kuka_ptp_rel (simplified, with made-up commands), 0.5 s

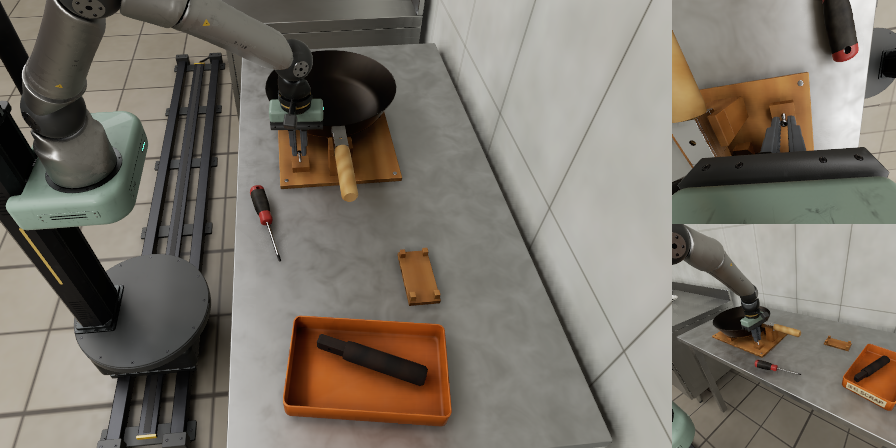R joints 38 35 46 108 -31 51 -63, 529 -26 64, 0 0 -100, -100 7 0, 10. Torso joints 441. Base. Camera 519 -885 801, 7 65 -76, 99 -10 0

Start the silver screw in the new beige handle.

PTP_REL {A1 8.64, A2 -0.21, A3 14.62, A4 -8.22, A5 -1.06, A6 14.63, A7 -39.30}
GRIP(0.0)
